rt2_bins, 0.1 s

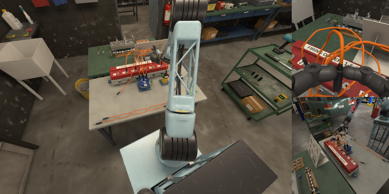R 844 -262 339, 87 27 -40, 29 -96 -3, 7, tips 0 -17 156, 30 95 176, 0 13 159, -30 96 176. Base. Camera 5 170 975, 53 -27 -81, -45 -89 0

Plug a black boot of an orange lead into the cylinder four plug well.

0 139 127 122 132 113 127 255 128 128 128 128 128 128 128 127 128 128 127 129 128 128 128
